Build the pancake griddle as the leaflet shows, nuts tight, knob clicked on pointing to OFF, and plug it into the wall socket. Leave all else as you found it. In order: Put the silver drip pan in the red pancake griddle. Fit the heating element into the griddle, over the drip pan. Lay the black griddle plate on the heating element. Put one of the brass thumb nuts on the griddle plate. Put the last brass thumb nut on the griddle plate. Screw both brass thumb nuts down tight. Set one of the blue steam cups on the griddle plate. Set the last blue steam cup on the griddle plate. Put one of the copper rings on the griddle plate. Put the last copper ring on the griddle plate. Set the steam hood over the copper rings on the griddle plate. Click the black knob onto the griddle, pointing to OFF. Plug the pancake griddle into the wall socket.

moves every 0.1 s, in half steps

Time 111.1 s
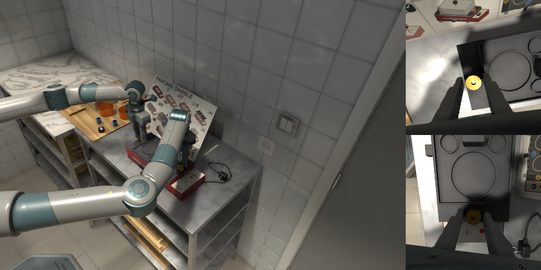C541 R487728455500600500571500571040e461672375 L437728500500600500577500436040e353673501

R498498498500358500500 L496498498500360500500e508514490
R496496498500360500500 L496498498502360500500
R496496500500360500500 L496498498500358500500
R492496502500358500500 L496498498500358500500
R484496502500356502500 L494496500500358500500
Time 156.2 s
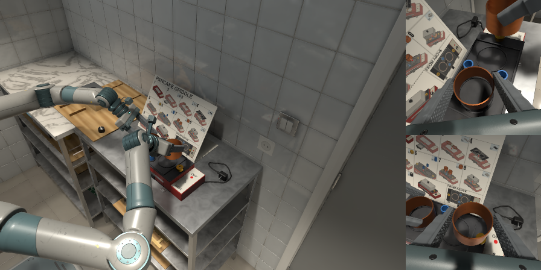C541 R480699461538563568588500452080e461680334 L454716486569571485478500402079e328685521

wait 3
L496496500
R494496500 L494496500
R492494502 L494496502
L494496502
hold
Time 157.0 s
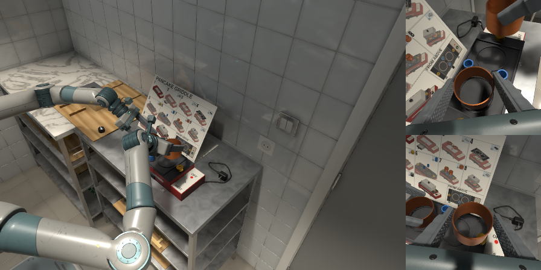C541 R479698461538563568588499452080e462680334 L454716487569571485478500402079e328685521

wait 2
L496500500
L494504500
L494510500
L494514498498500500500
L496516498
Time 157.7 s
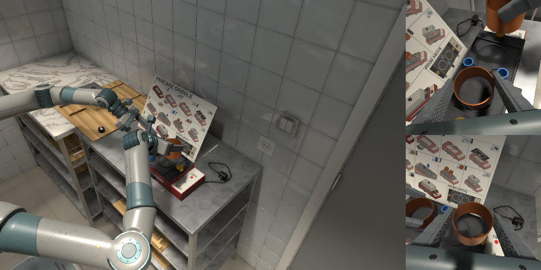C541 R479698461538563568588500452080e462680334 L454718487569571485478500402079e327686521

L496516498
L496512498
L496506498
hold
L496502500
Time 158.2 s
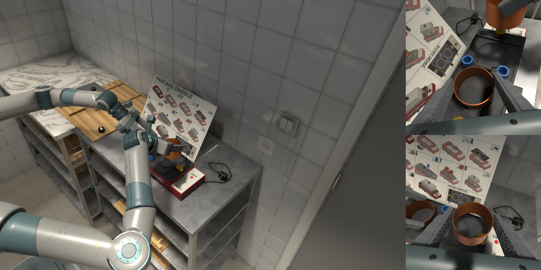C541 R479698461538563568588500452080e462680334 L454720487569571485478500402079e327688521

hold
hold
L496496500500500500500
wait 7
L496498498500500500512
hold
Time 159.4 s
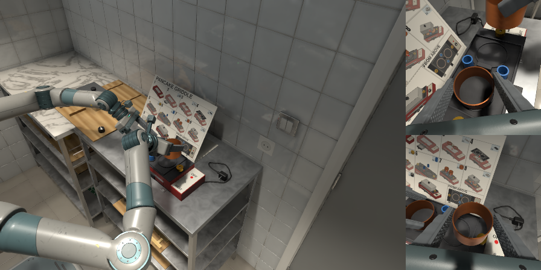C541 R479698461538563568588500452080e462680334 L454720487569571485478500402079e327688521

hold
hold
R494498502 L496496500
R486506514500498500500 L496490500
R475518531 L494478502
R465538545 L486456508500498500500
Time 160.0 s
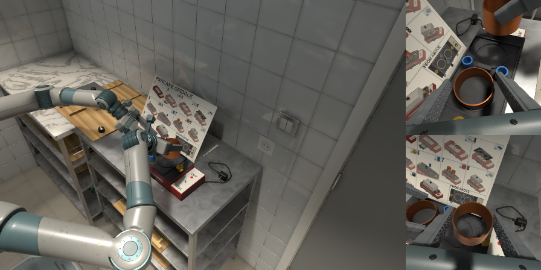C541 R478700463537563568588500452080e462680336 L453719487569571485478500402091e327687522

R461556549500498500500 L474440521
R469568537 L457436545500494500500
R480566520502498500500 L439442569500490500460
R488556506 L426456590500488500500
R492540500 L418468602500488500500
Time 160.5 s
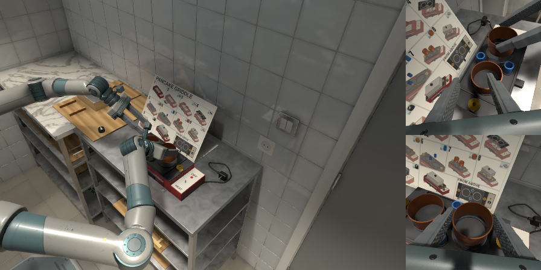C541 R473713470536563569588500453080e461688342 L445708497569571488483500401055e318681527

L414478610500486500500
R496508500 L412486614500486500500
L410490614498486500500
L410492612498486500500
L410496612500486500500
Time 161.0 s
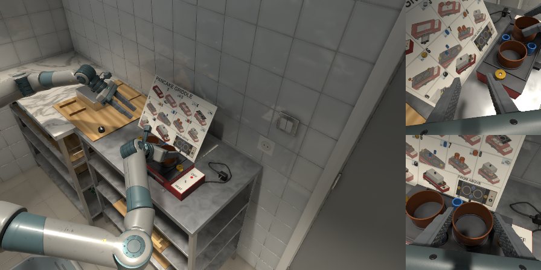C541 R473716470536563569588500453080e461690341 L427705520570571495493499400051e298681535

L412498612500486500500
L412502612500486502500e414498516
L412504612500486502500e418494514
L412504612500486500500
L410506612500486500500
